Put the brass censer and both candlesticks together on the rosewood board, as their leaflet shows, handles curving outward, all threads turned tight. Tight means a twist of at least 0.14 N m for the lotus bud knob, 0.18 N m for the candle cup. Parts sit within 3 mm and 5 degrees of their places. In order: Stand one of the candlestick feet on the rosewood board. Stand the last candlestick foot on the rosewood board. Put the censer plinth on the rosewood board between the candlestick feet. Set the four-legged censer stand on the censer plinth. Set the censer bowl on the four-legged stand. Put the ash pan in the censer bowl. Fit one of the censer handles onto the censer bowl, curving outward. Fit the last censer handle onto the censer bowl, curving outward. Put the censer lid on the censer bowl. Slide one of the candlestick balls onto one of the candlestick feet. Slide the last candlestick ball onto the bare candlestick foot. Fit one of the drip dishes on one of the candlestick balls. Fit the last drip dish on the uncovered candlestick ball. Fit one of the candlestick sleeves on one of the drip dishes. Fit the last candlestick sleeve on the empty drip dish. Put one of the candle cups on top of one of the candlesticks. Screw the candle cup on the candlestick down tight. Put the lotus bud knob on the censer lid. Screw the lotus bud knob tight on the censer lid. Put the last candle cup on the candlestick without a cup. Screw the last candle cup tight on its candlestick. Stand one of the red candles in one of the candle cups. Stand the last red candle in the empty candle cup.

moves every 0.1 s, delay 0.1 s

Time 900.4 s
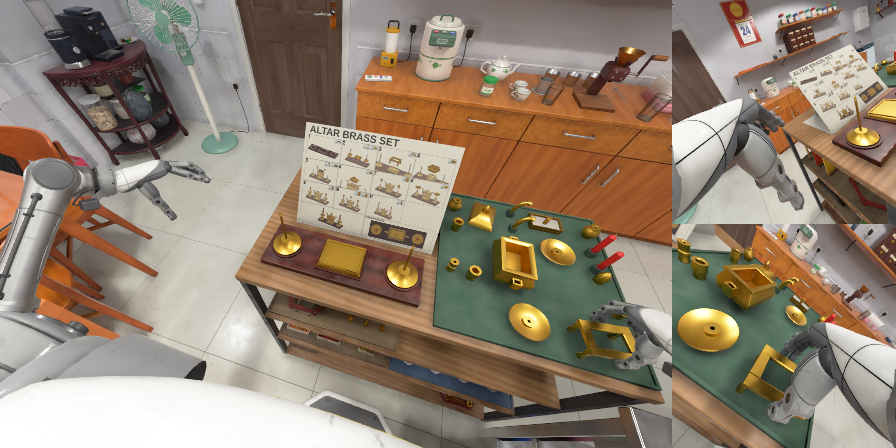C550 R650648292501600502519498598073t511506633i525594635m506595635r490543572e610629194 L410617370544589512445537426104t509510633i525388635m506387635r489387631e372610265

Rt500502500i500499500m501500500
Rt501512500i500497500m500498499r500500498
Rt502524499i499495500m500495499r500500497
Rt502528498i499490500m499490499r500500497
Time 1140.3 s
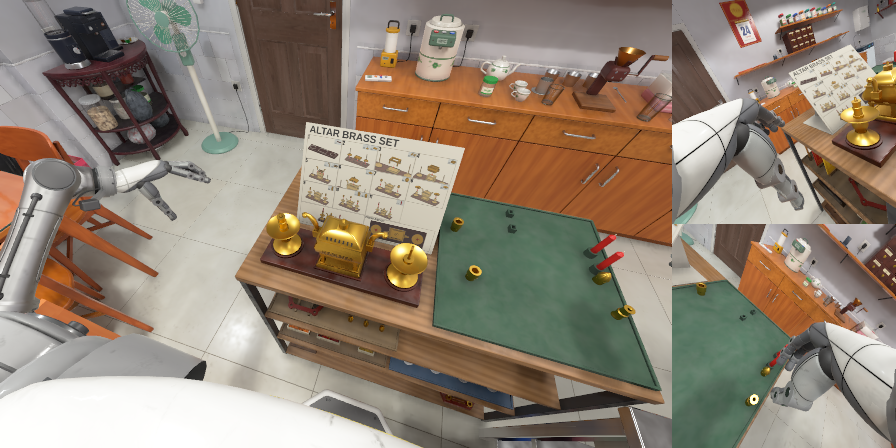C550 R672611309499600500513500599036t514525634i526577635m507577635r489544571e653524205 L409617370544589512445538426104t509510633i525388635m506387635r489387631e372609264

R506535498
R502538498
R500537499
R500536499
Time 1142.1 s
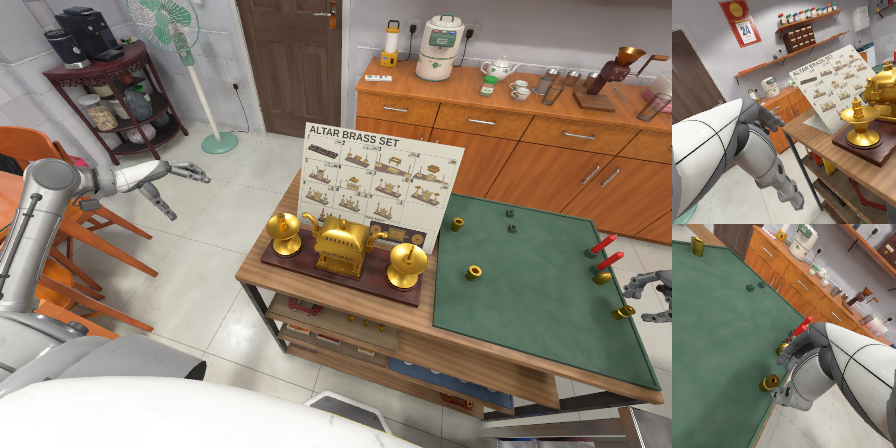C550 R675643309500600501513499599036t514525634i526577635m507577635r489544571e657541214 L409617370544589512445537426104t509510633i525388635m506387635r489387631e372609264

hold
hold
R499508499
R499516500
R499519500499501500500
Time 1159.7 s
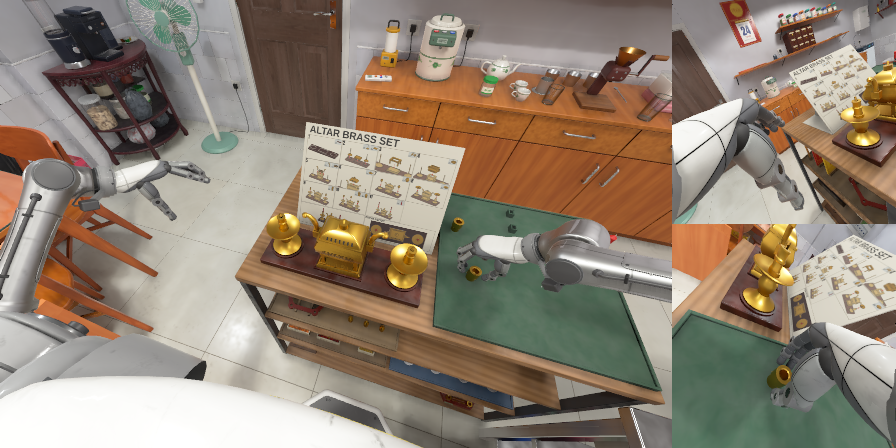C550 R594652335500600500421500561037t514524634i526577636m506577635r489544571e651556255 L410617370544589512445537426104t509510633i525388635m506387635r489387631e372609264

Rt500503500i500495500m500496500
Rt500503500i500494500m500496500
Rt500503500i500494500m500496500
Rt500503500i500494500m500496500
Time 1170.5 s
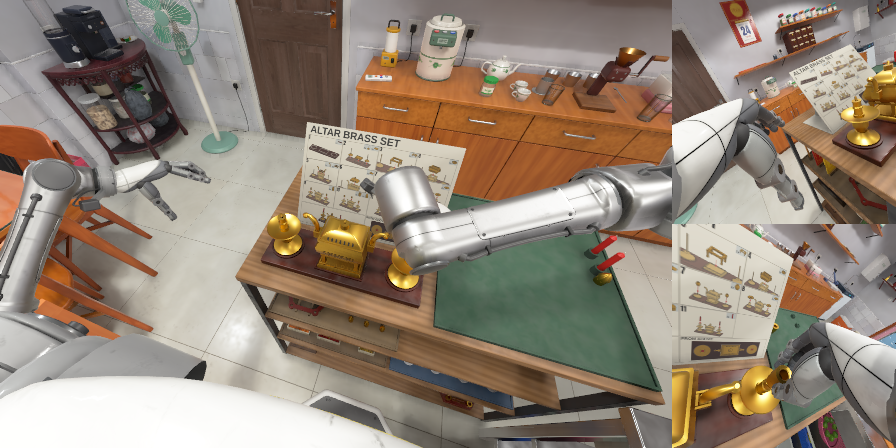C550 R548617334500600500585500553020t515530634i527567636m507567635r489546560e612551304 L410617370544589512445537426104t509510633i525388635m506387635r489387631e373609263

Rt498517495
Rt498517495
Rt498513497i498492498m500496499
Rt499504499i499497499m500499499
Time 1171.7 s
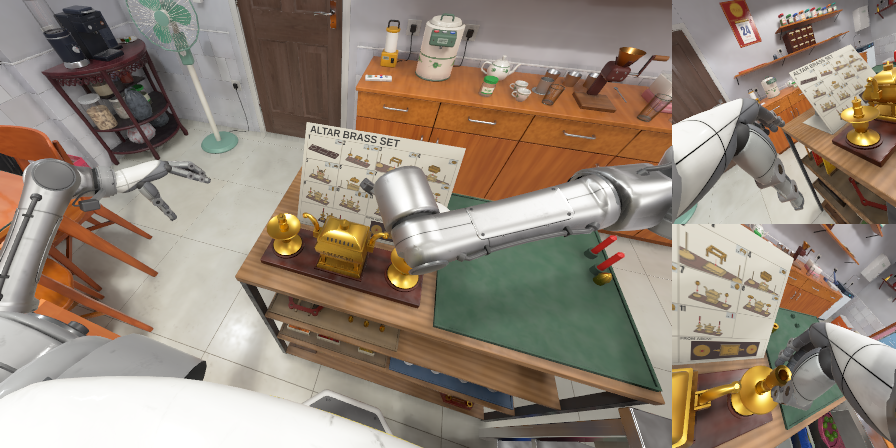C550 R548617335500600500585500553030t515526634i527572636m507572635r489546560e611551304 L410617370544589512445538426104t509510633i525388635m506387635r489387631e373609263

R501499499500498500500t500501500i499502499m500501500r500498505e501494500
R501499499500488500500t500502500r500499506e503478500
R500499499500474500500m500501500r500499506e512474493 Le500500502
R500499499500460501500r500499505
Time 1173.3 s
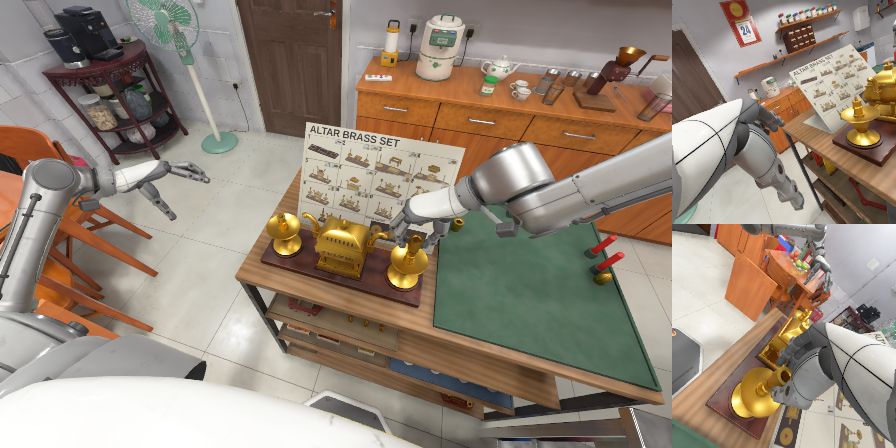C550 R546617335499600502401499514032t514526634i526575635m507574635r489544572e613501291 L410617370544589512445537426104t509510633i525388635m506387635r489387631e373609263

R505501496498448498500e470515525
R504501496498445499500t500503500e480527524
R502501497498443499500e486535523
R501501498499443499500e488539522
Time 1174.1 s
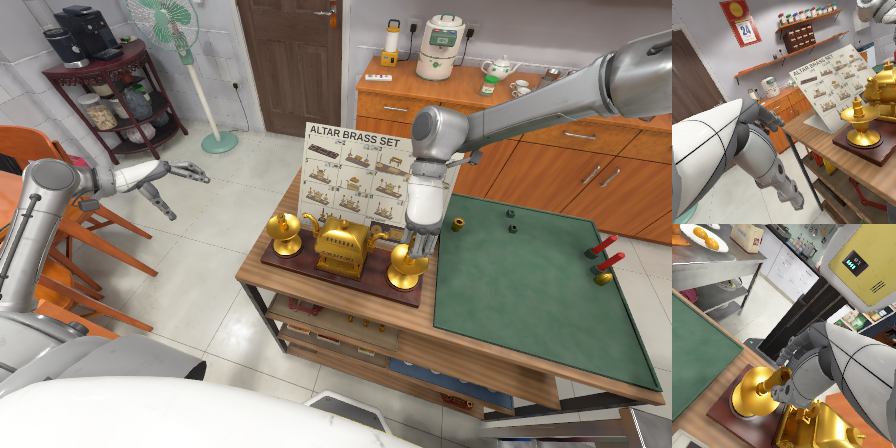C550 R547617334499600500489500401031t515527635i526575635m507574635r489544572e594517308 L410617370544589512445537426104t509510633i525388635m506387635r489387631e372609263

R500499498500443499500
R500500498500443499500t500501499
R501499499500443499500e467483501
R501499499500443499500
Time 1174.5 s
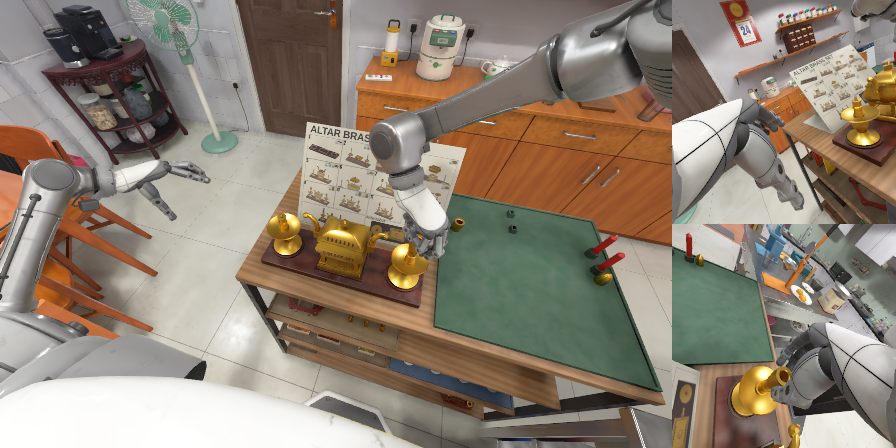C550 R548617334499600500567501425032t515526634i526575635m507574635r489544572e581513311 L410617369544589512445537426104t509510633i525388635m506387635r489387631e373609263

R501499498501443499500
R500499498501443499500t500503500
R500499499500443500500e489477491
R500499499500447500500
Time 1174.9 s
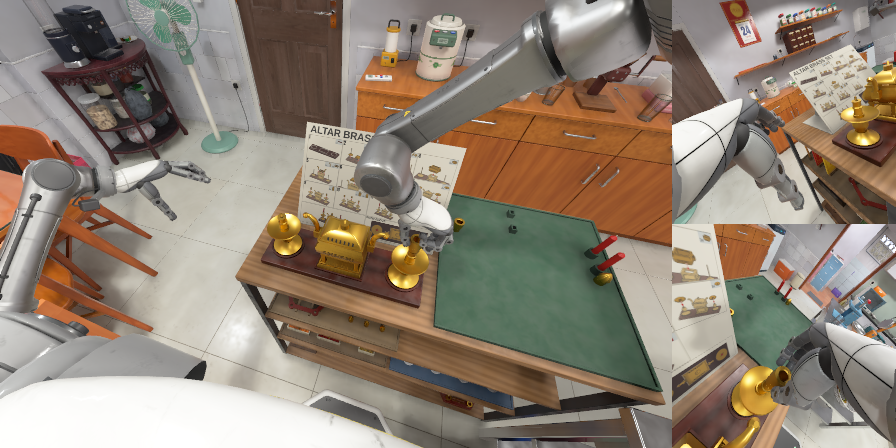C550 R548617334500600499600500499032t515526634i526575635m507574635r489544572e573504309 L410617370544589512445538426104t509510633i525388635m506387635r489387631e373609263

R500499499501457500500
R500499498501470500500
R501499498500485500500
R500499499
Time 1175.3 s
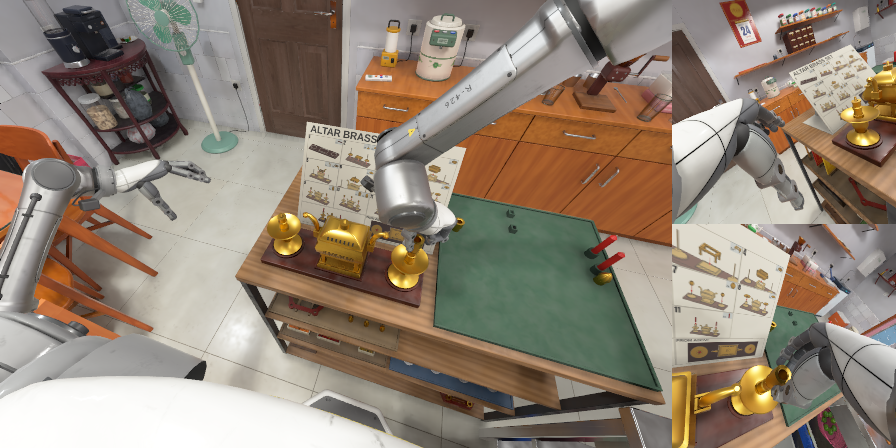C550 R548617334500600499585501552030t515528634i526575635m507574635r489544572e573497306 L410617370544589512445538426104t509510633i525388635m506387635r489387631e373609264

hold
hold
hold
R500499499t500502500
R499498500t501505500i500497501m500497501
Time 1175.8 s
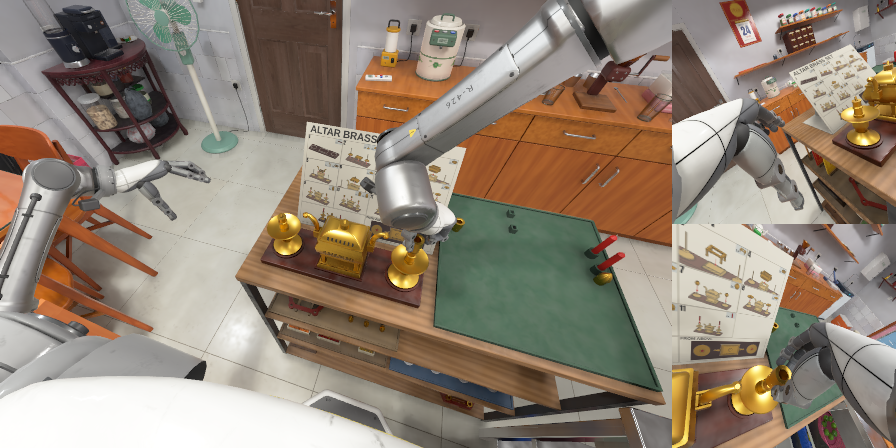C550 R548617334500600499585501553030t515528634i526575635m507574635r489544572e573496306 L410617370544589512445538426104t509510633i525388635m506387635r489387631e373609263

Rt500502500i500496500m500496500
Rt500499500i499495500m500496500
Ri499494500m500495500
Rm501500500
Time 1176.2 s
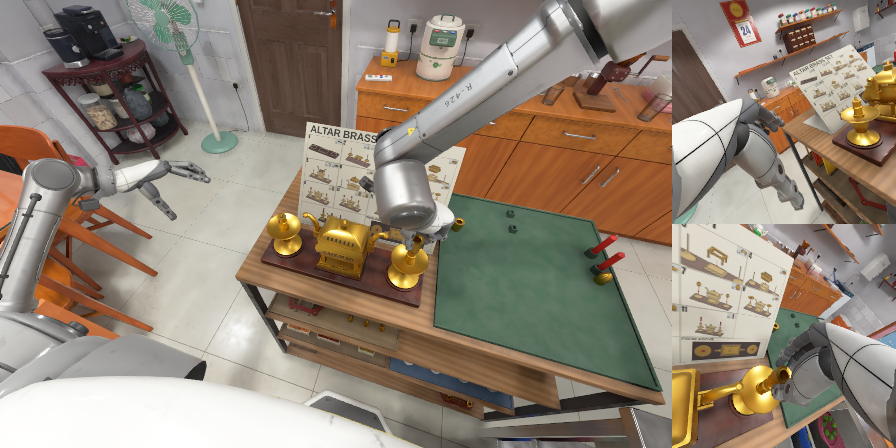C550 R547616335500600499585501553026t515529635i526571635m507571635r489544572e573496306 L410617370544589512445538426104t509510633i525388635m506387635r489387631e373609263

Rt500502500i500499500m500499500
R500500498t501507499i500498499m500498499r500500499
R500501498t501512497i499496498m499495498r500500497
R500501499500502500500t501511497i499495498m500495498
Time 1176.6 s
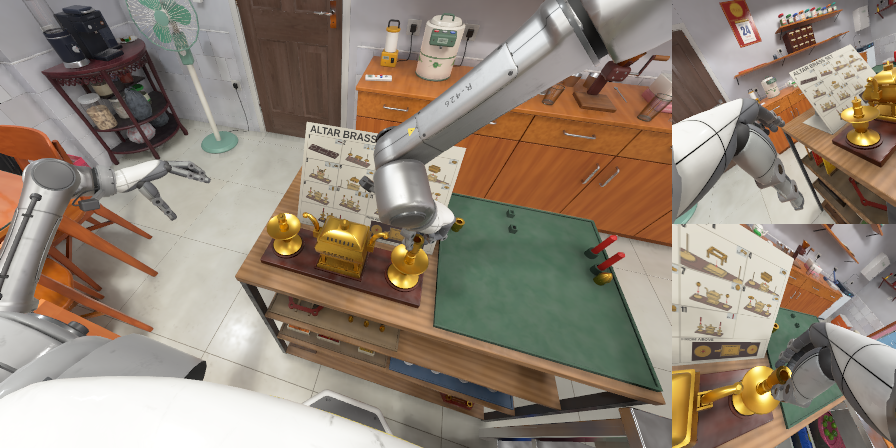C550 R547616335500600499585501553023t515530634i526569636m507570635r489544571e572496306 L410617370544589512445538426104t509510633i525388635m506387635r489387631e373609263

R501501499500512500500t501510497i499494498m500494498r500500497
R501500499501525500500t500511497m500494498r500500497
R501500499500540500500t501512497i499493498m500493498r500500497
R500500498500551500500t501514497r500500497e498522511
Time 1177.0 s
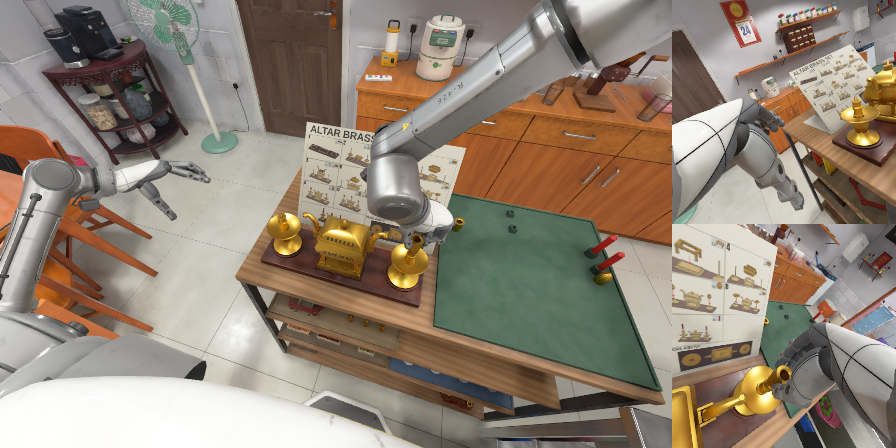C550 R548617335500600500598500521022t515530634i526568635m507569635r489544566e572500308 L410617370544589512445538426104t509510633i525388635m506387635r489387631e373609264

R500500498500556500500t501514497m500493498r500501497
R500500498500557500500t501514496i499493498r500501497
R500500499500557500500t500513496r500501497e514526508
R500500499500557501500t500513497m499492497r500501497
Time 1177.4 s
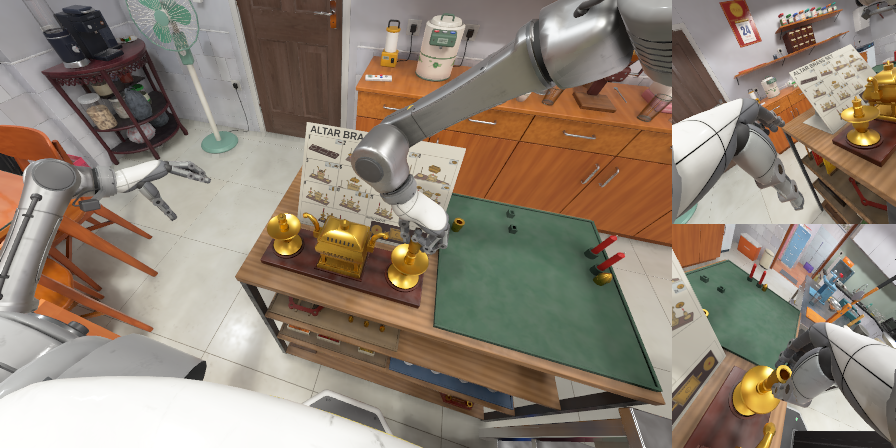C550 R547617335500600500587500451021t515531634i526568635m507569635r489545563e574508311 L410617370544589512445537426104t509510633i525388635m506387635r489387631e373609263

R500500499500557501500t500513497e524520502
R501500499500557501500t500513497r500501499
R500500499500557501500t500513496i498492498r500501499
R500500499500556501500t500513496
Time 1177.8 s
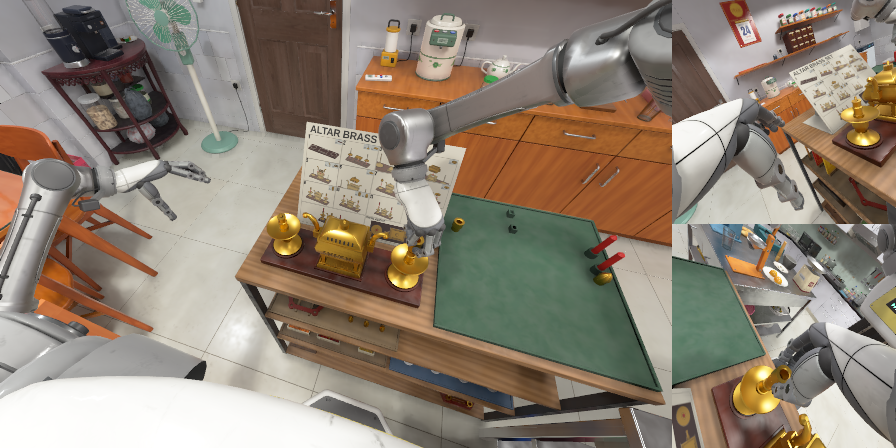C550 R547617335501600500512500401021t515531634i526568635m506568635r489546560e587517311 L410617370544589512445538426104t509510633i525388635m506387635r489387631e373609263

R501500499500557501500t500513497e540506488
R501500499500557501500t500513497
R500500499500557501500t500513497
R500500499500557501500t500513497
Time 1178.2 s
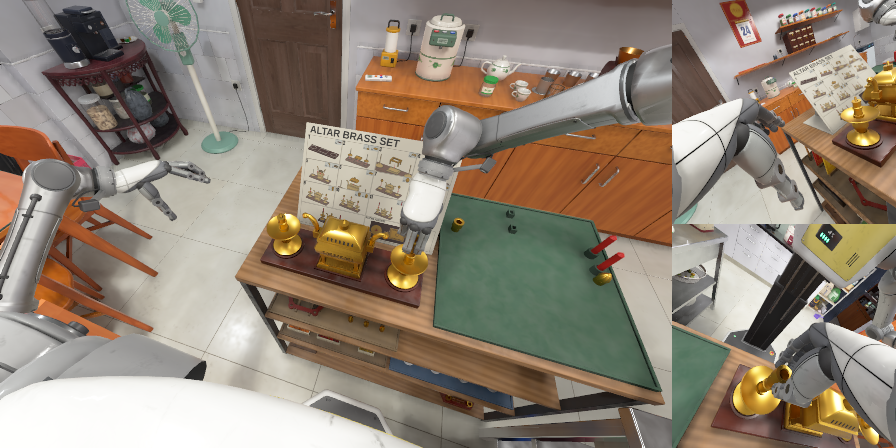C550 R547617335501600500444500417021t515531634i526568635m506568635r489546560e600517306 L410617370544589512445538426104t509510633i525388635m506387635r489387631e372609263

R501500499501557501500t500514497
R501500499501557501500t500514496e537491471
R501500499501557501500t500514496m501494498
R501500500501557501500t499514496
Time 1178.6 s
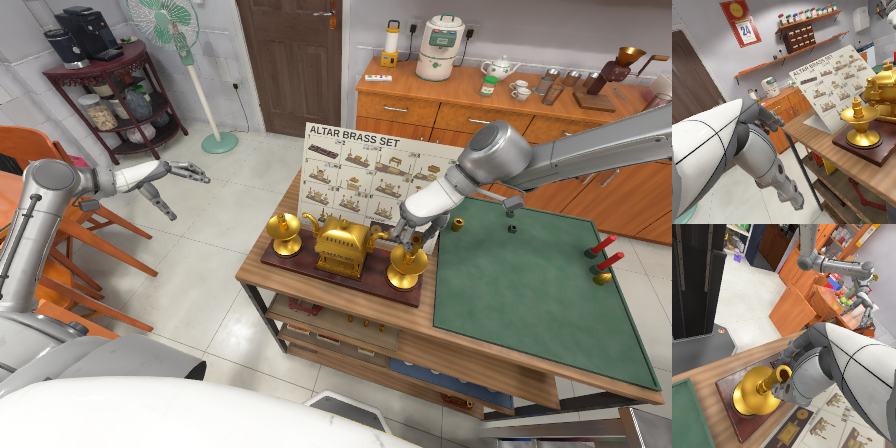C550 R546617335501600499401501486021t515530634i526568635m506568635r489546560e616514295 L410617370544589512445538426104t509510633i525388635m506387635r489387631e372609264

R501500500501557501500t499514496
R501500499501557501500t499515496i499493498
R501499499501557500500t499515496
R501500499501557500500t499515496
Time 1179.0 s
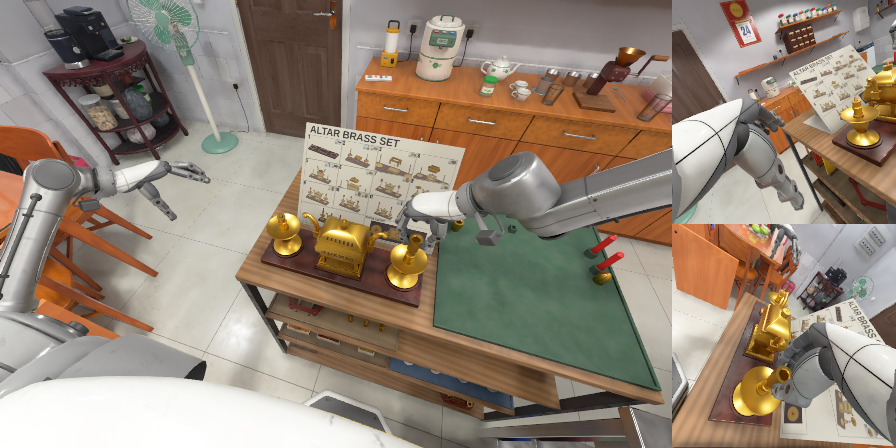C550 R547617335500600499423501564021t515530634i526567635m507568635r489546560e622509288 L410617370544589512445538426104t509510633i525388635m506387635r489387631e372609264

R501500499501557499500t499515496e480498517
R501499498501557499500t499515496e467498525
R501500498501557499500t499515496
R501500499501556498500t499515496e461509530
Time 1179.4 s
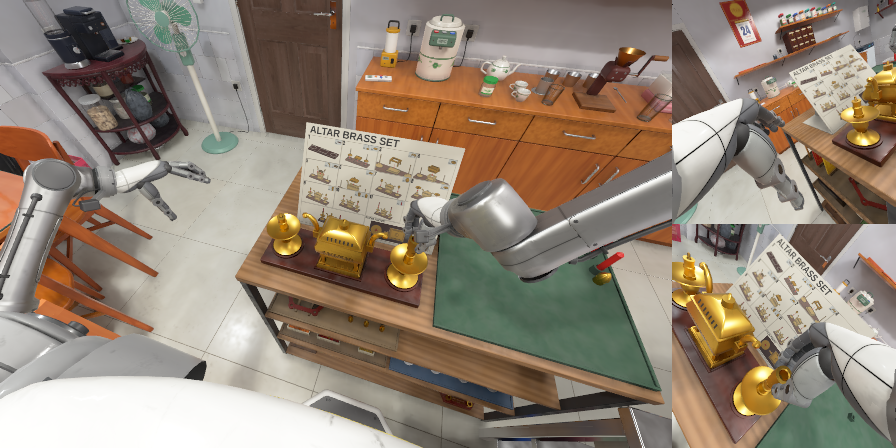C550 R547617335499600499496501600021t515530634i526567635m507568635r489546560e615507293 L410617370544589512445537426104t509510633i525388635m506387635r489387631e372609264

R501500498500556498500t499515496
R501500497500555498500t499515496e454504525
R500499498500547498500t499515496
R500499498500535498500t499515496
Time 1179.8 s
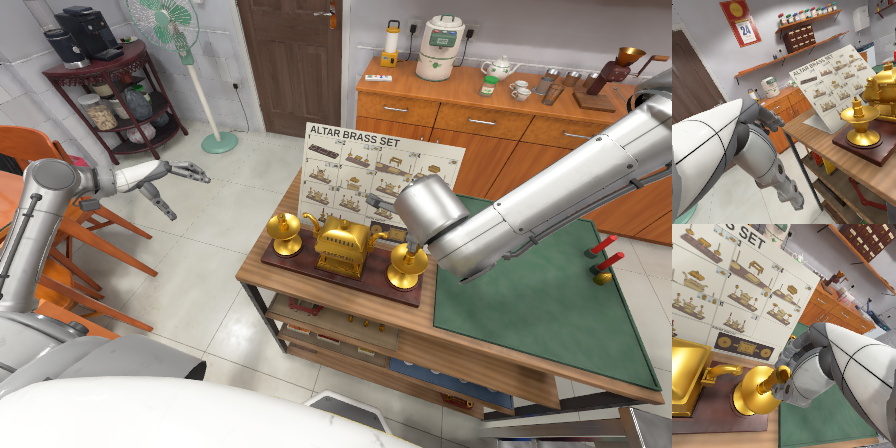C550 R547617335499600499574501567021t515530634i526567635m507568635r489546560e596509305 L410617370544589512445537426104t509510633i525388635m506387635r489387631e373609264

R500499498500520498500t499515496
Rt499515496
Rt499515496
Rt499515496
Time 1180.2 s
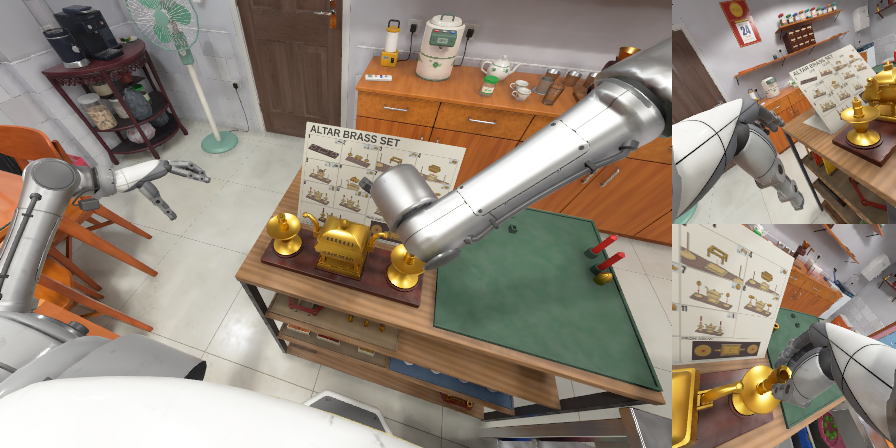C550 R547617335500600499585500553021t515530634i526567635m507568635r489546560e592510307 L410617370544589512445537426104t509510633i525388635m506387635r489387631e372609264

Rt499515496
Rt499515496
Rt499511497i499495499m500495498
Rt500504499i499498499m500498499
Rt500499500i500501500m500501500
hold
Rt500499500i500501500m500501500
Rt500499500i500501500m500501500
Rt500497500i500503500m500503500
Ri500503500m500503500
Rr500500501
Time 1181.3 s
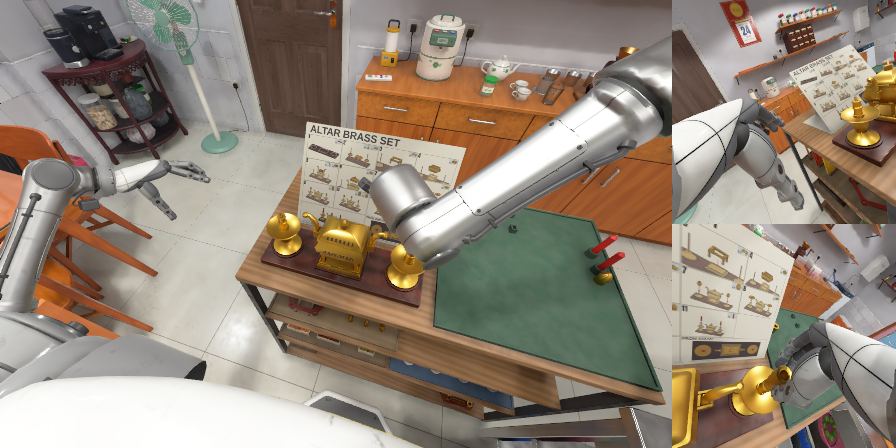C550 R547617335500600499585500553028t515527634i526571635m507572636r489546560e592510307 L410617370544589512445538426104t509510633i525388635m506387635r489387631e373609264

Rt500501500i500502500m500502500r500498505
R501500499500498501500i499502500r500497507
R501500499500487501500r500497507
R501499499500474500500r500499506e515497493
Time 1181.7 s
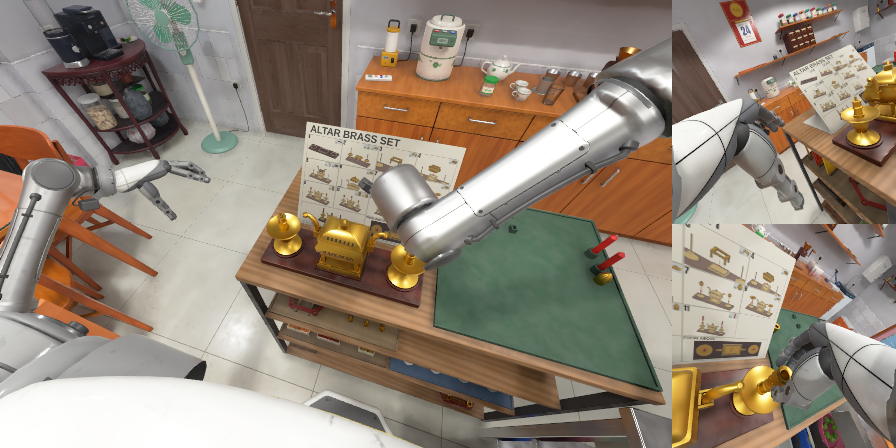C550 R547617335500600499583501556031t515527634i526574635m507574636r489544566e592510307 L410617370544589512445538426104t509510633i525388635m506387635r489387631e373609263

R501499498501460500500r500500504
R501499499501450501500e541500481
R502500498500444501500
R502500498500443501500e549503470
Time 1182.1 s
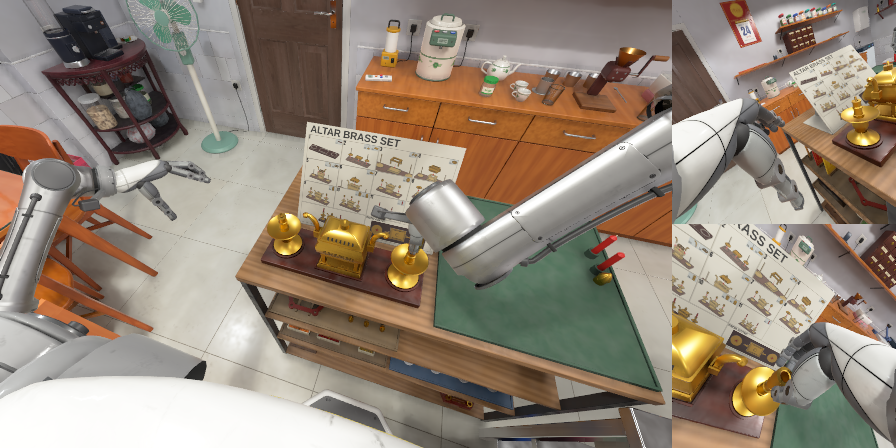C550 R547617335501600499535500594031t515527634i525574635m507574636r489543571e603510302 L410617370544589512445538426104t509510633i525388635m506387635r489387631e373609263

R501500498500443502500
R500499498500443502500e537501471
R501499499500443502500
R501499499500443502500
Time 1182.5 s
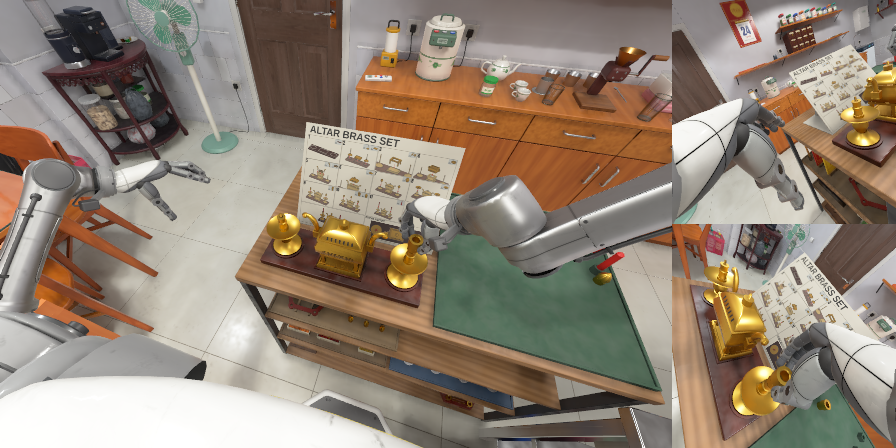C550 R546617335501600500454501589031t515527634i525574635m507574636r489543571e620510290 L410617370544589512445538426104t509510633i525388635m506387635r489387631e372609264

R502499499500443502500
R501498499500443501500
R501499499499444501500
R501499498499444501500e478511523
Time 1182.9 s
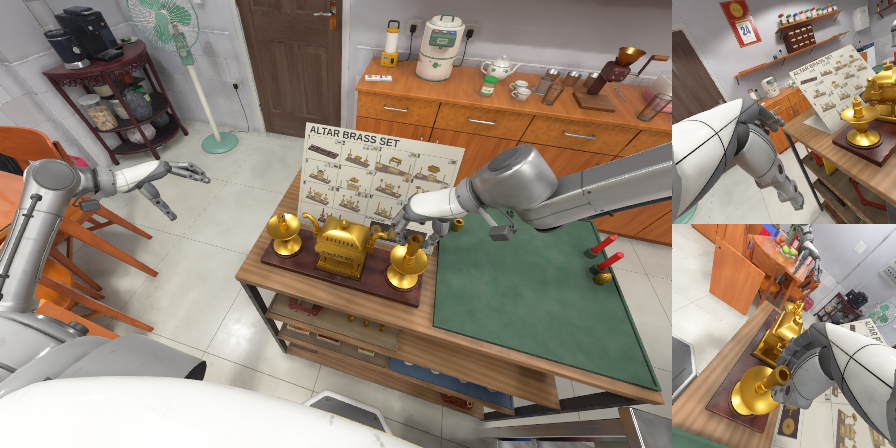C550 R546617335501600501403500525031t515527634i525574635m507574636r489543571e622509288 L410617370544589512445537426104t509510633i525388635m506387635r489387631e372609264

R501499498499444501500r500500501
R501499498499443500500e471521529
R500499499499443499500
R501500499499443499500
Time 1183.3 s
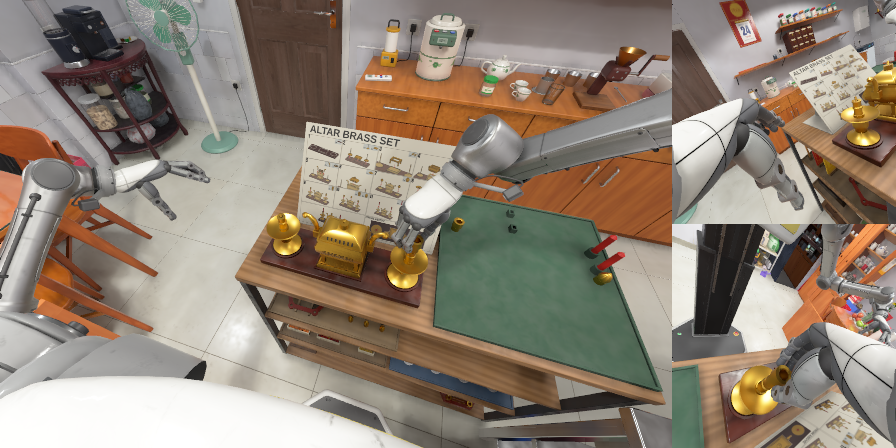C550 R547617335499600501416500446031t515527634i525574635m507574636r489543571e613514298 L410617370544589512445537426104t509510633i525388635m506387635r489387631e372609263

R500499498499443499500
R500499498499443499500
R500499498500443499500e452500519
R500499498500443499500
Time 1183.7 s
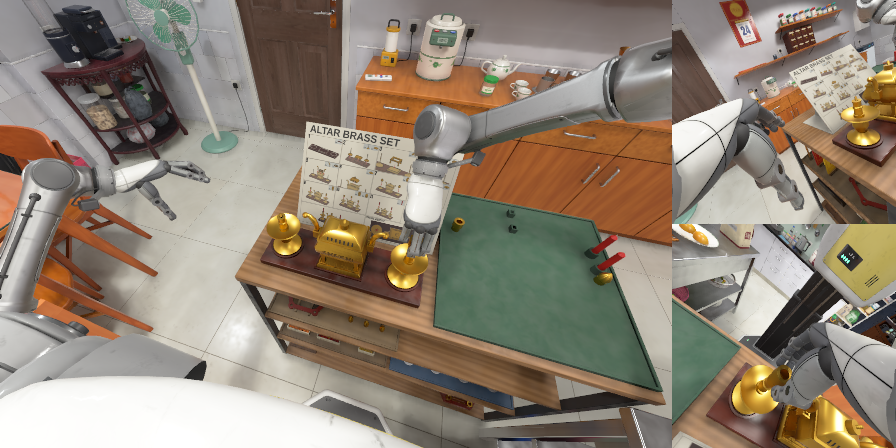C550 R547617335498600500484500401031t515527634i525574635m507574636r489543572e597518308 L410617370544589512445537426104t509510633i525388635m506387635r489387631e372609263

R500499498500443498500
R500499499500444498500e461488506
R501499499500444499500
R501499499500443499500
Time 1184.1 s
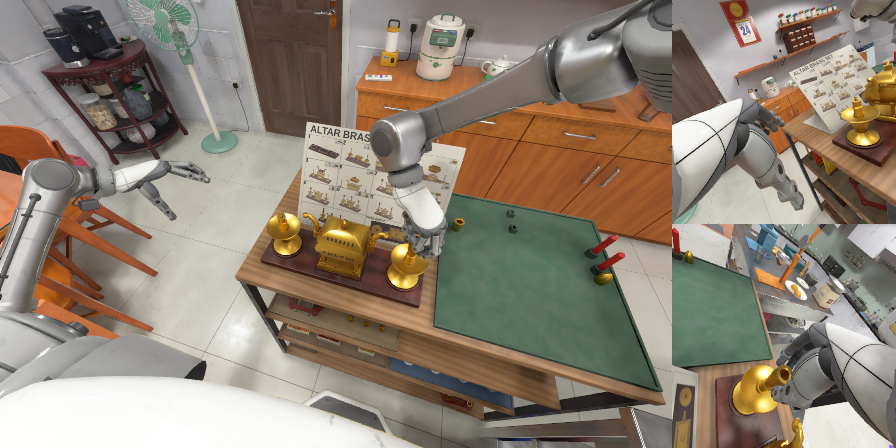C550 R547617335499600499569500428031t515527634i525574635m507574636r489543572e578512312 L410617370544589512445537426104t509510633i525388635m506387635r489387631e373609263

R501498499501443499500e477479496
R500498498501443499500
R500498498500443499500
R500499499500445500500e493477490
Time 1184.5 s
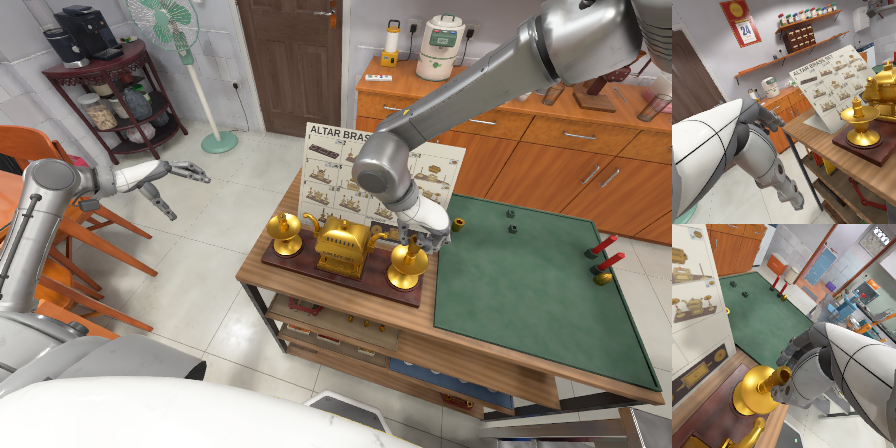C550 R548617335499600499600501493031t515527634i525574635m507574636r489543572e573505310 L410617370544589512445538426104t509510633i525388635m506387635r489387631e373609263

R501498499501454500500
R501498498501465500500
R500499498500480500500
hold
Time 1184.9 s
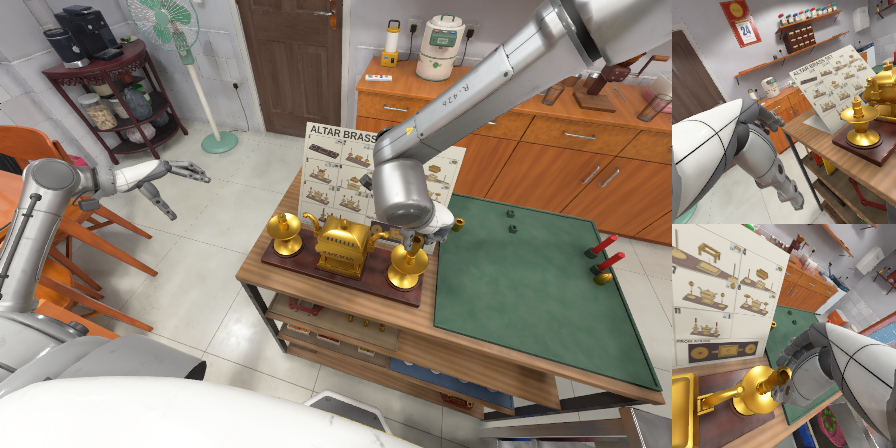C550 R548617335500600499586501552031t515527634i525574635m507574636r489543572e572497306 L410617370544589512445538426104t509510633i525388635m506387635r489387631e373609264

hold
R500498499t500502500i500498500m500498500
R500498498t501505500i500495500m500494500
hold
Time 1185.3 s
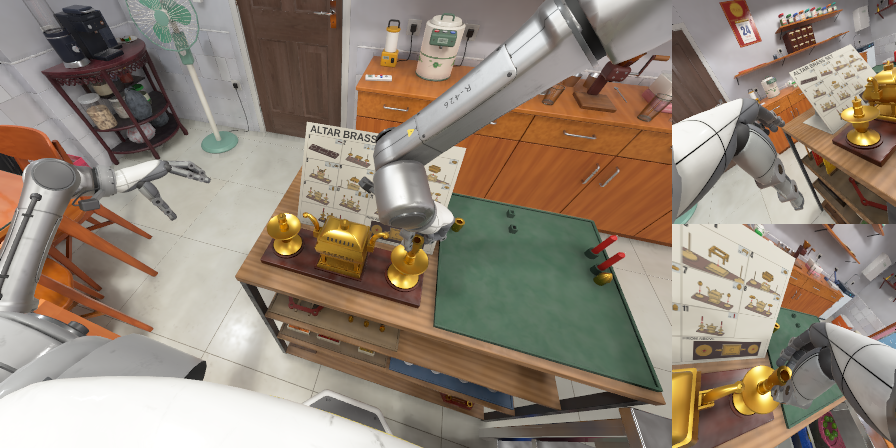C550 R547616335500600499585501553029t515528634i525573635m507573636r489543572e572496306 L410617370544589512445537426104t509510633i525388635m506387635r489387631e373609263

R501499498t501505500i500495500m500494500
Rt500501500i500499500m500498499
Rt500506498i500497499m499496498r500500499
Rt501512496i499495498m499494497r500500497
Rt501515496i499493498m499492497
R501500498t501514496r500500497
R501501498501502500500t501514496r500500497
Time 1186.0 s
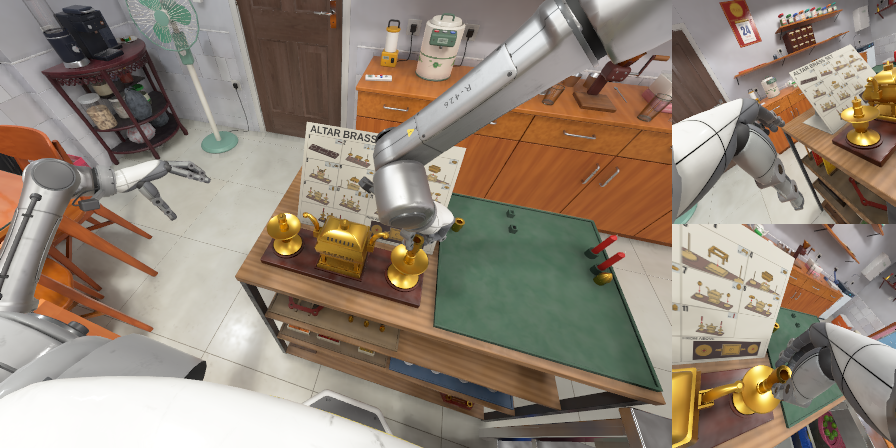C550 R547616335500600499585501553022t515531634i526569635m506569635r489543569e572496306 L410617370544589512445537426104t509510633i525388635m506387635r489387631e373609263

R501500498500513500500t501514496r500500497
R501500499500526500500t501514496r500500497
R501501499500540500500t501513497r500501497
R501500498500550500500t501513497r500501497
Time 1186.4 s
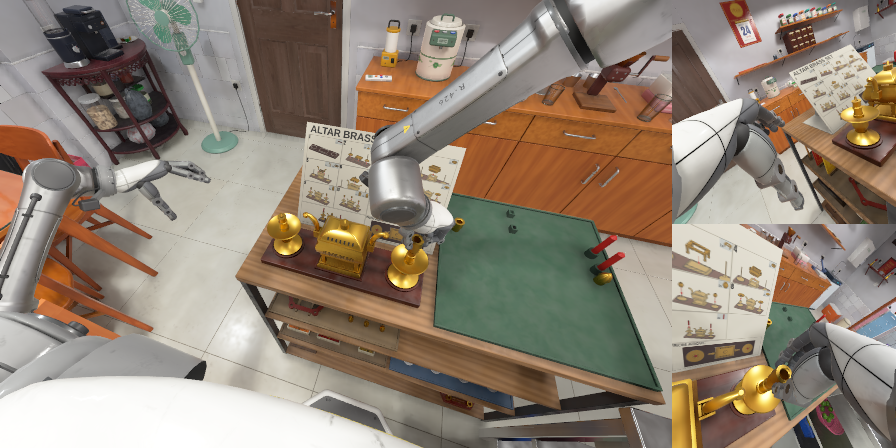C550 R547617335500600500593500536021t515532634i526569635m506569635r489543566e572499307 L410617370544589512445538426104t509510633i525388635m506387635r489387631e373609264

R500500498500556500500t501514497r500501497e502525511
R500501498499557500500t501514496
R501500498499556500500t500513496i498493498r500501498
R501500498500556500500t500513496e519523505
